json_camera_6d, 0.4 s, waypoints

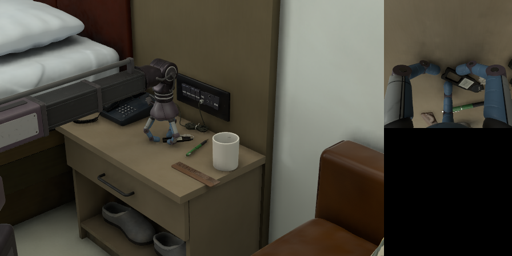R -88 44 2084, 1 90 43, 99 -6 9, 34, tips 0 -25 132, 22 13 132, -22 13 132. Camera 1431, -1 -90 -43
{"arm": {"position": [-0.088, 0.044, 2.084], "rotation": [-0.109, -0.424, 0.899, 0.994, -0.055, 0.095], "gripper": 0.034, "thumb": [0.000, -0.025, 0.132], "index": [0.022, 0.013, 0.132], "middle": [-0.022, 0.013, 0.132]}}

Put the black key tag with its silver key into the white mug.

{"arm": {"position": [-0.087, 0.045, 2.085], "rotation": [-0.109, -0.423, 0.900, 0.994, -0.055, 0.095], "gripper": 0.013, "thumb": [0.000, -0.021, 0.131], "index": [0.016, 0.009, 0.130], "middle": [-0.016, 0.009, 0.130]}}
